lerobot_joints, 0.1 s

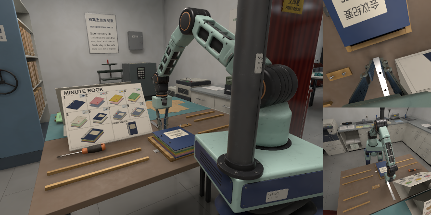R joints -16 51 1 85 -1 44 5, 573 167 23, 0 0 -100, -23 97 0, 21. Torso joints 404. Base. Camera -381 355 411, 95 -18 -27, -20 -98 -3
{"j1.pos": -16.3, "j2.pos": 50.8, "j3.pos": 1.2, "j4.pos": 85.0, "j5.pos": -1.3, "j6.pos": 44.3, "j7.pos": 4.6, "grip.pos": 15, "t1.pos": 404.3, "forward.pos": 0.0, "left.pos": 0.0, "turn_left.pos": 0.0}

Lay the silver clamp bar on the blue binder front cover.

{"j1.pos": -15.0, "j2.pos": 50.7, "j3.pos": 1.2, "j4.pos": 85.3, "j5.pos": -1.4, "j6.pos": 44.1, "j7.pos": 3.4, "grip.pos": 0, "t1.pos": 404.3, "forward.pos": 0.0, "left.pos": 0.0, "turn_left.pos": 0.0}
